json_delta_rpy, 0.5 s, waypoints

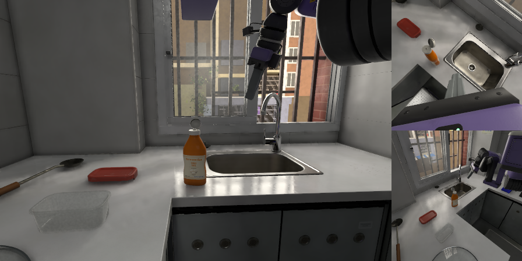R 722 15 312, 39 17 -91, 76 -61 21, 0. Camera 120 217 307, 98 -4 -18, -4 -100 -1

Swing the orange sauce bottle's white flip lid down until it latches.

{"arm": {"position": {"x": 87.7, "y": 175.7, "z": -29.6}, "rotation": {"roll": -9.2, "pitch": 0.2, "yaw": 25.0}}}
